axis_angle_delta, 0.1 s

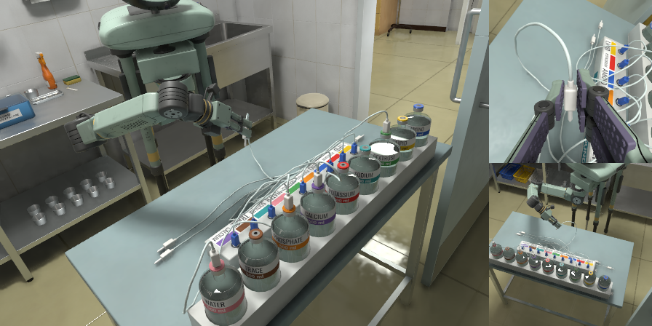R 588 131 211, -30 72 -63, 74 59 32, 14. Base. Camera 1464 -99 666, -82 21 -53, 31 94 -12

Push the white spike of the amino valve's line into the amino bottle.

position: -0.1 5.4 1.6; rotation: 0.87 0.46 -0.20 10.2; gripper: 0.0
